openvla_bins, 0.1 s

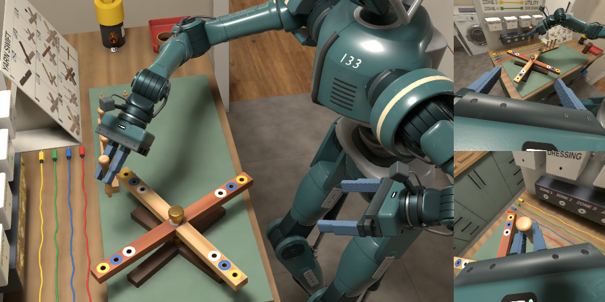R -252 52 1416, -44 90 -7, -83 -37 40, 14. L 193 95 1196, -84 3 54, 45 -52 72, 110. Base. Camera 1221, 0 -73 -69

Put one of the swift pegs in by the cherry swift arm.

132 142 115 128 128 128 1 128 128 128 128 128 128 255 128 128 128
